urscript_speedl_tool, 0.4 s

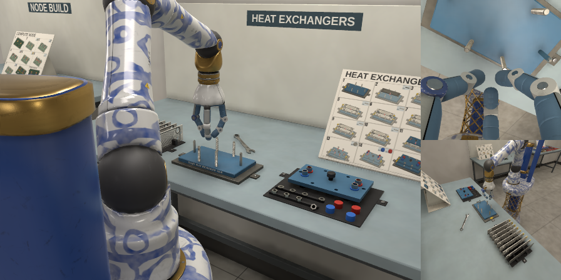R -6 374 1041, 0 100 0, 80 0 -60, 14, tips 0 -16 146, 13 7 146, -12 7 146. Base. Camera 496, 0 35 94, 100 1 0

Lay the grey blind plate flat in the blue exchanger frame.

speedl(in_tool([0.000, 0.000, 0.000, 0.00, 0.00, 0.00]), a=5)
rq_move(227)
set_thumb([0.000, 0.000, 0.000])
set_index([0.000, 0.000, 0.000])
set_middle([0.000, 0.000, 0.000])
set_base([0.018, 0.033, 0.000])
